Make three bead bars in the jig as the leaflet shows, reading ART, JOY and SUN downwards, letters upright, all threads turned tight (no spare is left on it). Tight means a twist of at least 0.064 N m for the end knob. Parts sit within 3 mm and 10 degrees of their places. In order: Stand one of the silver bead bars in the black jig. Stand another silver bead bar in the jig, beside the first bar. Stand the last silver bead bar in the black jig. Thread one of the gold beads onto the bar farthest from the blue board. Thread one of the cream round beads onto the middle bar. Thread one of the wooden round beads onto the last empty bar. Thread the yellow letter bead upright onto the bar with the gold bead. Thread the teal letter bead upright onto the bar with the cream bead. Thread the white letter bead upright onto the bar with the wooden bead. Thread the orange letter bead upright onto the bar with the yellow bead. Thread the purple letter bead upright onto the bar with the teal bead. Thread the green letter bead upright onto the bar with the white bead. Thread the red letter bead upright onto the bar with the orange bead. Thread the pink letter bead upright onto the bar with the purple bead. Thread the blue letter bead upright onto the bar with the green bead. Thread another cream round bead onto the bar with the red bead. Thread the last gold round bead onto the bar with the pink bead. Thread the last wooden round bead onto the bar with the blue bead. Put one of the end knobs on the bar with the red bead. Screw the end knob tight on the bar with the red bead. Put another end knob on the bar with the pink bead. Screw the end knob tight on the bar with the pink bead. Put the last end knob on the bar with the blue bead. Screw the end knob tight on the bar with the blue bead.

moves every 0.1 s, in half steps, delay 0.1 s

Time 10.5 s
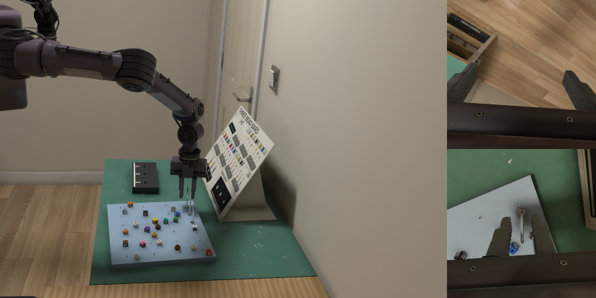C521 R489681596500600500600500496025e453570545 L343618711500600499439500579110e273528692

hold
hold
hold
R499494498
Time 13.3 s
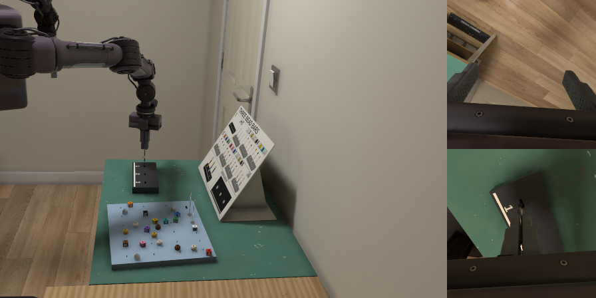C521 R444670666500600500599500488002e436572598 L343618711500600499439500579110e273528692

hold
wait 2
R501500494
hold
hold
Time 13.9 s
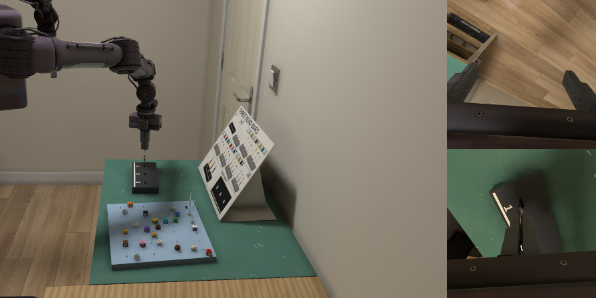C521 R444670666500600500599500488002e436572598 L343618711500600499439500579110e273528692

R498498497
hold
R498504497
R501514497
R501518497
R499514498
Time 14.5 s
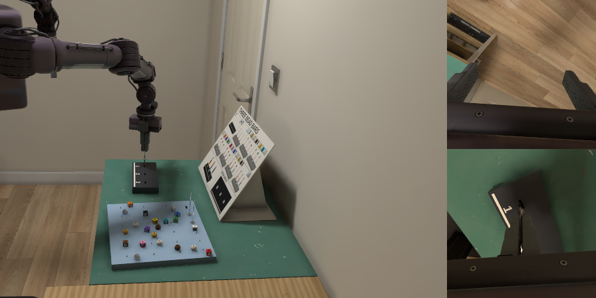C521 R444672666500600500599500488002e436573598 L343618711500600499439500579110e273528692

R500508496
hold
R498500497
hold
hold
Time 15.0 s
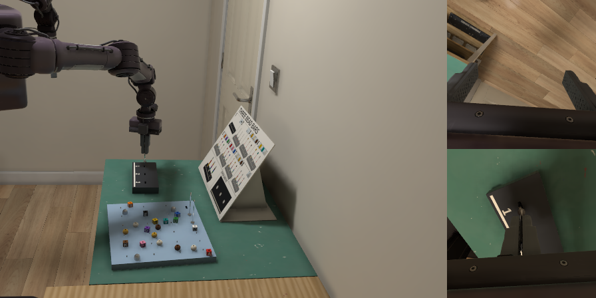C521 R444674666500600500599500488002e435574598 L343618711500600499439500579110e273528692

R498500497
R499502498
R501504497
R500504496
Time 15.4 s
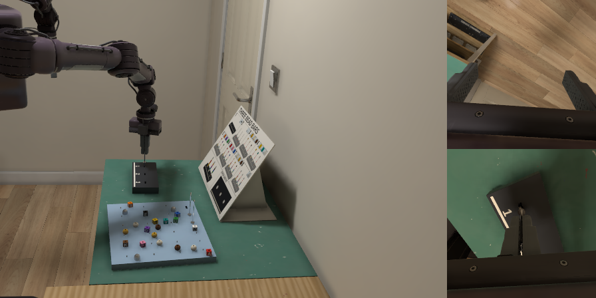C521 R444675667500600500599500488002e435575599 L343618711500600499439500579110e273528692

R498504497
R498506497
hold
hold
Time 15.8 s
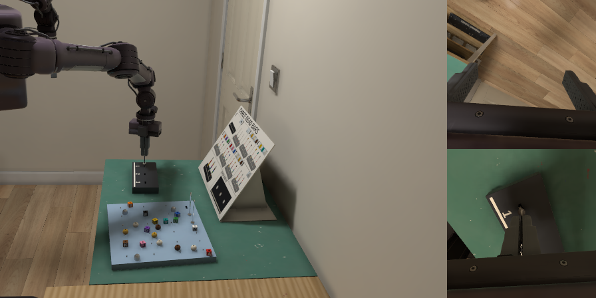C521 R444676666500600500599500488002e434575599 L343618711500600499439500579110e273528692

hold
R500504496
R500510496
R498512497
R498508497
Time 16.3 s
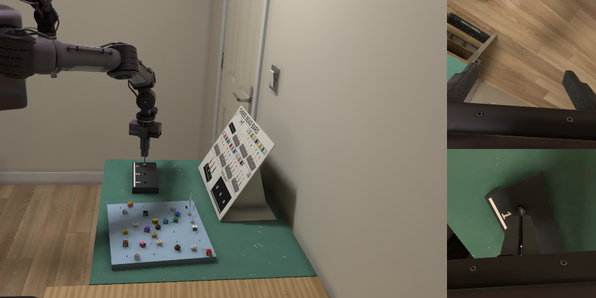C521 R444677666500600500599500488002e434576599 L343618711500600499439500579110e273528692

R500504496
hold
hold
R500500496500500500523
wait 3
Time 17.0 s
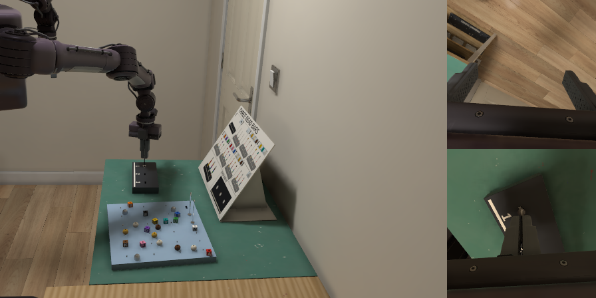C521 R444679667500600500599500488002e434577600 L343618711500600499439500579110e273528692

hold
hold
hold
hold
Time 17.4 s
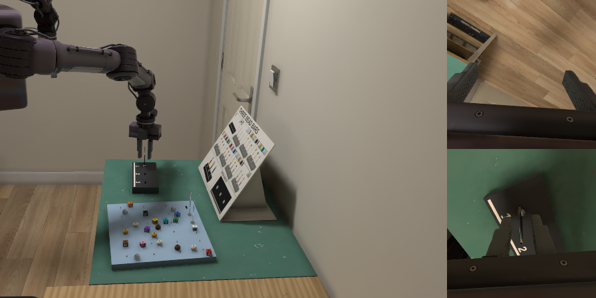C521 R444679666500600500599500488025e434577600 L343618711500600499439500579110e273528692

R499484498
R501462497
R501442494
R499428491
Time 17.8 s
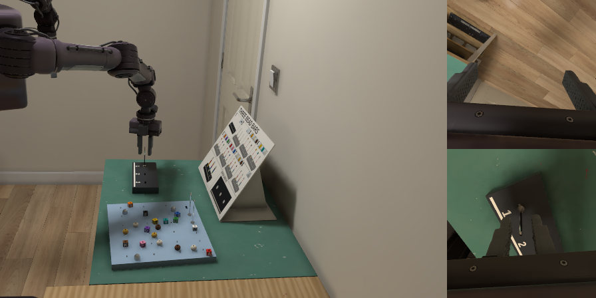C521 R445674666500600500599500488025e435575599 L343618711500600499439500579110e273528692

R509436473
R526460444
R544484419
R554498401
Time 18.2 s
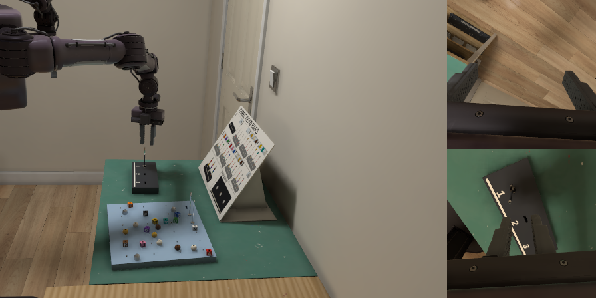C521 R449662659500600500599500488025e441567591 L343618711500600499439501579110e273528692

R557504394498502501500
R557502394e532488414
R555500395500502500500e523486415
R555500395e516490417
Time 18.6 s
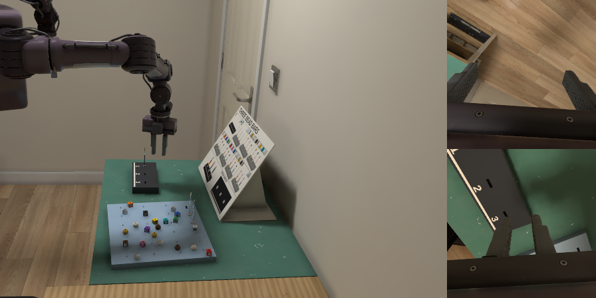C521 R462663636500600500599500487025e450564571 L343618711500600499439500579110e273528692

R557500394
R557500391
R558500393
R558498393
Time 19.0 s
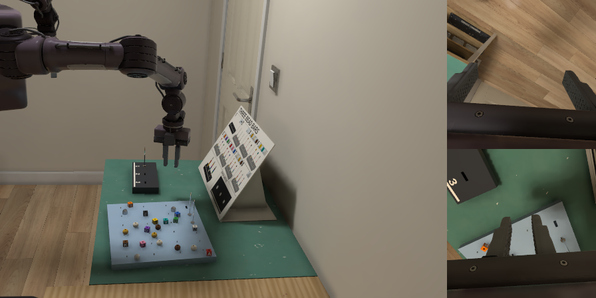C521 R475663613500600500599500486025e453562551 L343618711500600499439501579110e273528692

R554496398500502500500
R551496404
R544502419
R534514437
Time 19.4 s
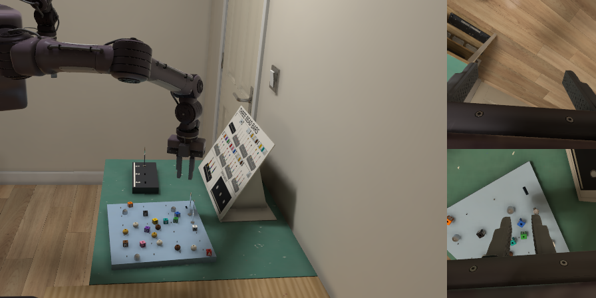C521 R487663591500600500599500486025e452562535 L343618711500600499439500579110e273528692

R521522458
R511522479
R502516492e503502508
Re503498508
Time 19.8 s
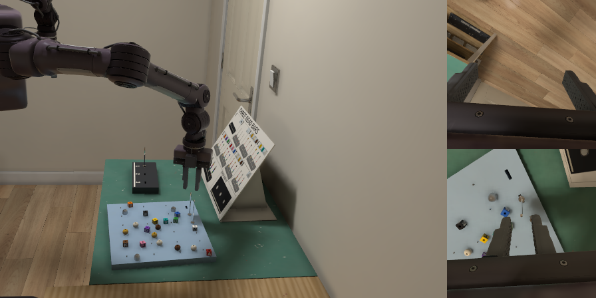C521 R492668584500600500599500486025e451564531 L343618711500600499439500579110e273528692

hold
hold
hold
hold
hold
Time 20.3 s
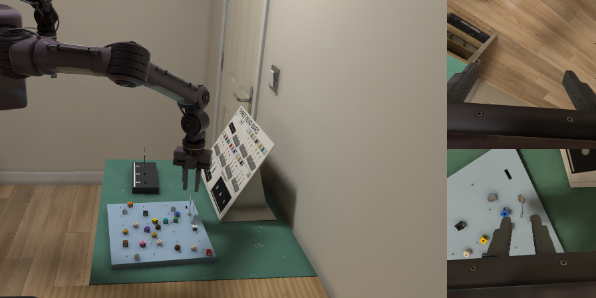C521 R492668584500600500599500486025e451564532 L343618711500600499439500579110e273528692

R498500501
R497500502
hold
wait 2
R500514500
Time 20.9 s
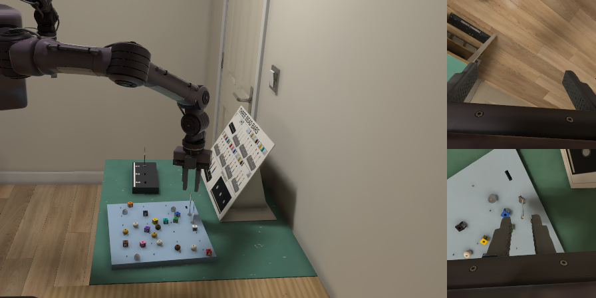C521 R492668584500600500599500486025e451564532 L343618711500600499439500579110e273528692

R500530500
R500544500
R499548498
R499540498
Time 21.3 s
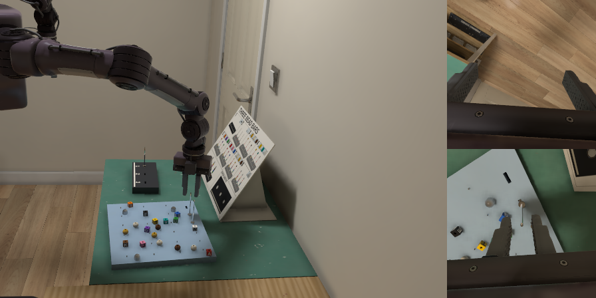C521 R492674584500600500599500486025e452567534 L343618711500600499439500579110e273528692

R499526498
R497512499
R497504499
hold
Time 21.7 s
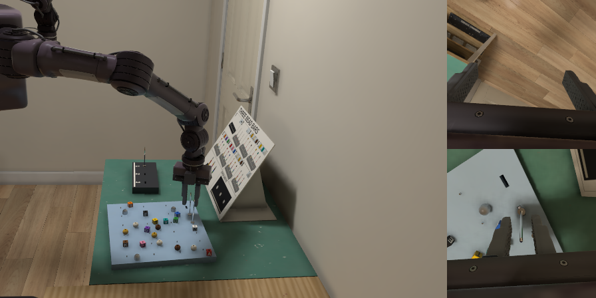C521 R492681584500600500599500486025e452570536 L343618711500600499439500579110e273528692

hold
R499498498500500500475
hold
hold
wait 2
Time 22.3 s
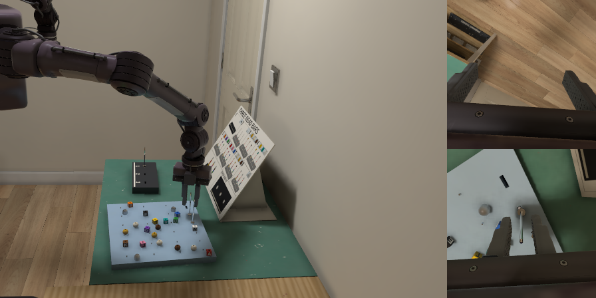C521 R492681584500600500599500486021e452570536 L343618711500600499439500579110e273528692

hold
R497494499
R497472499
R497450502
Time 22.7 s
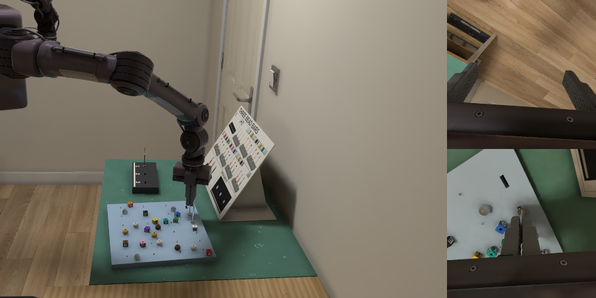C521 R492681584500600500599500486002e452570536 L343618711500600499439500579110e273528692

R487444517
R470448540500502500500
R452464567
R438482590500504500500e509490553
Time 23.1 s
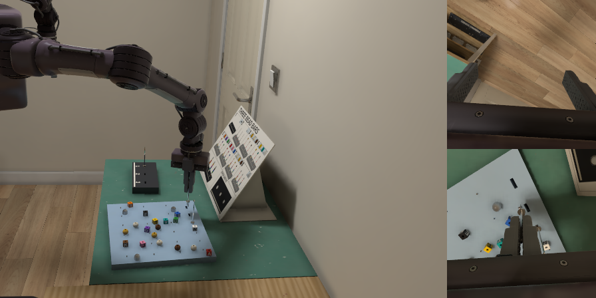C521 R489670589500600500599500485003e452565534 L343618711500600500439500579110e273528692

R431494597498504501500
R431496602500504500500
R430500600
R429500598500504500500
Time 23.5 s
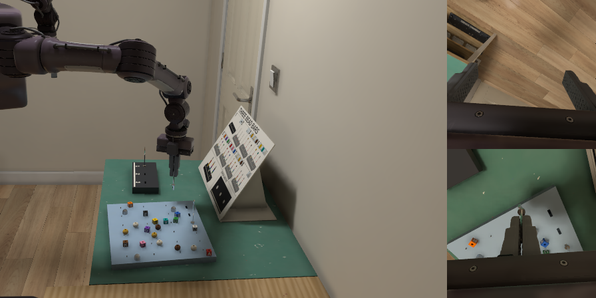C521 R475668610500600500598500482002e453564547 L343618711500600499439500579110e273528692

R431502597500504500500
R434502598503504501500
R435500592
R440500585500502500500
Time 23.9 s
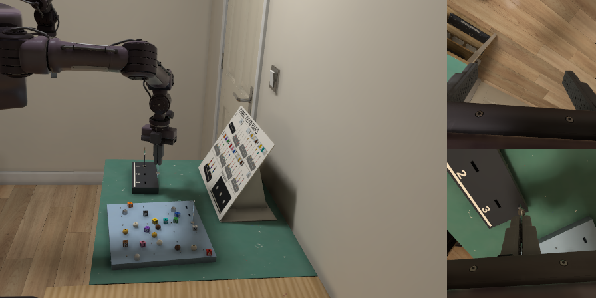C521 R459668632500600500598500479002e452567565 L343618711500600499439500579110e273528692

R452510567500502500500
R464520548
R481524526e485512540
R494522509
